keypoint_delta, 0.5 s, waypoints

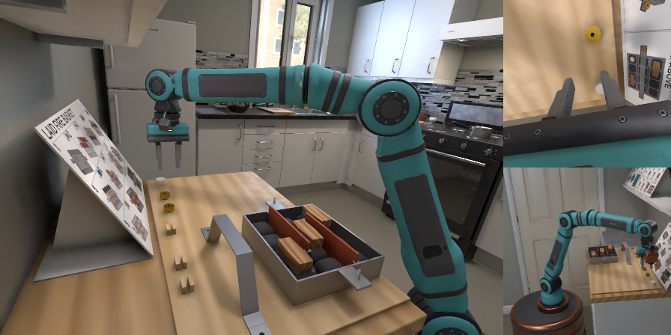R -227 259 745, 0 100 0, -91 0 -42, 40. Camera 355, 2 32 95, 100 -7 0

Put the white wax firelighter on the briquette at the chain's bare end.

R457537546500500499500500499
